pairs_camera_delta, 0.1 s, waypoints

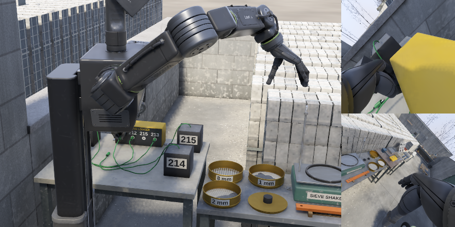R 336 -92 1305, -1 95 32, 100 2 -3, 81, tips 13 -10 103, 18 89 104, 3 90 105, -11 90 102, -24 88 86. L -247 114 2191, -1 95 32, 98 8 -19, 7, tips 10 -28 104, 15 -47 105, 2 -48 105, -8 -36 47, -19 -35 42. Base. Camera 867, 1 -95 -32

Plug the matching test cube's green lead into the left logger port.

R: position x=+0 y=+0 z=+2 rotation rx=+0.0 ry=+0.0 rz=+0.0 | L: position x=+1 y=-1 z=+5 rotation rx=+0.1 ry=+0.0 rz=-0.1 grip=-7 thumb thumb_x=+8 thumb_y=-32 thumb_z=-17 index index_x=+1 index_y=+16 index_z=-7 middle middle_x=+2 middle_y=+16 middle_z=-9 ring ring_x=+0 ring_y=+0 ring_z=+0 little little_x=+1 little_y=+1 little_z=+1 | base forward=+0 left=+0 turn_left=+0.0
